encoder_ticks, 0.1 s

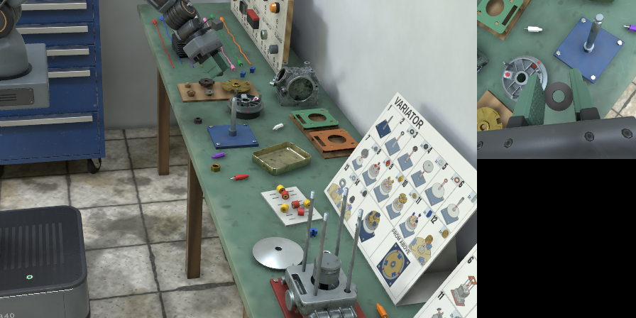R joints 11 40 93 -76 25 -81, 645 -196 156, 51 -52 -69, -71 -70 1, 32. Torso joints 483. Base. Camera 204 -2001 946, 24 83 -50, 97 -24 6
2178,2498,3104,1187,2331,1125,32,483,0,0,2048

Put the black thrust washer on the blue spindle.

2235,2533,3041,1238,2298,1028,0,483,0,0,2048
